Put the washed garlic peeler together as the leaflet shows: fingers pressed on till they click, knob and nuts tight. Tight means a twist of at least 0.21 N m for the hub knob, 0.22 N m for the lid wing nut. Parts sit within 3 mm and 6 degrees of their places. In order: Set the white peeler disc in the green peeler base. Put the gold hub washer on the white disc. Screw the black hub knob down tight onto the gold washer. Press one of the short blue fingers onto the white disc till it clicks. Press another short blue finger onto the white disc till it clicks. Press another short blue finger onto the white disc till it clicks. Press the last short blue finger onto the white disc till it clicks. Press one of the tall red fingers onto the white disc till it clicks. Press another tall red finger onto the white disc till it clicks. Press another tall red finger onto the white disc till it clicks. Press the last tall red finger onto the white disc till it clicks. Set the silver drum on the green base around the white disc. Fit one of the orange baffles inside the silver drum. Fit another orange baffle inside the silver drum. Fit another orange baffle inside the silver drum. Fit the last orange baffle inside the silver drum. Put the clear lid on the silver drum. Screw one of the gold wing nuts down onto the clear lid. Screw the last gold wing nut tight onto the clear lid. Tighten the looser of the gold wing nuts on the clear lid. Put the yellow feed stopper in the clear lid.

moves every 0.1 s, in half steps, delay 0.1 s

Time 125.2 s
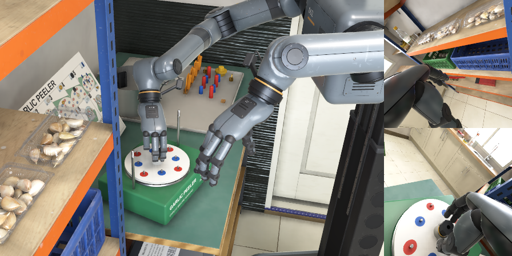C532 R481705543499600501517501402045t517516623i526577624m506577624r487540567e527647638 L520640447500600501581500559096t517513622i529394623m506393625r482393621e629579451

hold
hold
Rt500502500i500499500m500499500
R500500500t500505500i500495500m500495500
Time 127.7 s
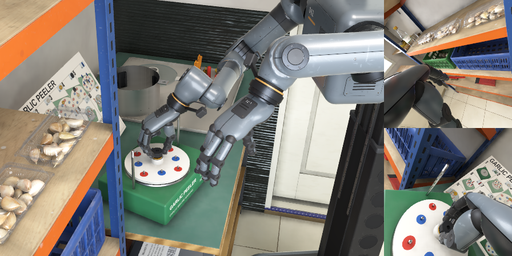C532 R481705543501600499400501493021t517528623i525565624m506566624r487541557e545671626 L520640447500600501581500559096t517513622i529394623m506393625r482393621e629579451

R497498505502608500500
R497498505502606500500e503494394
R499498506502578500500
R501498504502534500500
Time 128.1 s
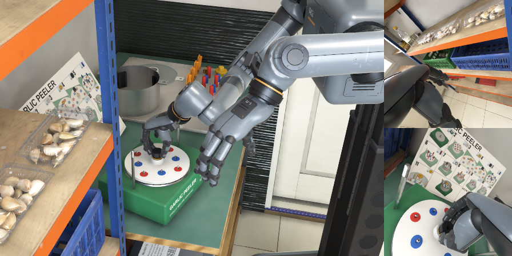C532 R481705543500600500421500561021t516527623i525564624m506566624r487542557e545671605 L520640447500600501581500559096t517513622i529394623m506393625r482393621e629579451

R501498506500508500500
hold
R501498504i499486495m500484493r500501500
Rt502515496i499493498m500492497
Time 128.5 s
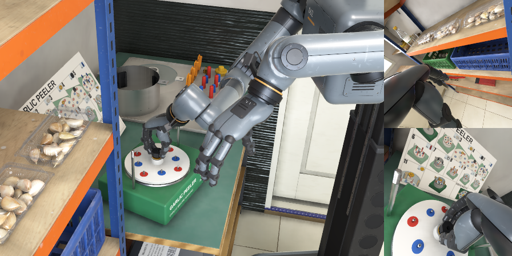C532 R481705543500600500423500564021t516527623i525564624m506566624r487542557e546671604 L520640447500600501581500559096t517513622i529394623m506393625r482393621e628579451

Rt500499500i500501500m500499500r500499500
Rm500501500r500499500 L502498502
Rt500499500i500501500m500502500
Rt500500499i500502500m500502500
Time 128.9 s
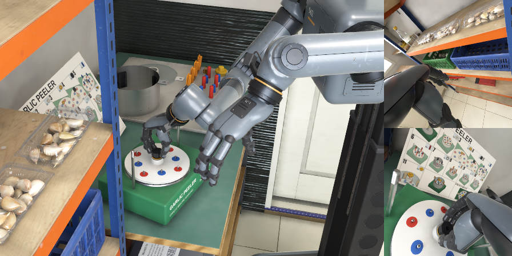C532 R481704543500600500424500565026t516524623i525566624m506567625r487542557e546671604 L520640447500600501581500559096t517513622i529394623m506393625r482393621e628579451

Rt500498500i500503500m500503500
Rt500492500i501510500m500508500r500499504
Rt500491500i501510500m500508500r500498506
Rt501494500i501507500m500506500r500499507
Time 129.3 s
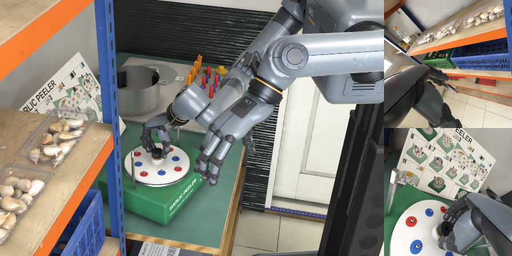C532 R481704543500600500423500564041t516517623i526575624m506575625r487541560e546671604 L520640447500600501581500559096t517513622i529394623m506393625r482393621e628579451

Rt501499500r500500505
Rr500500504
hold
hold
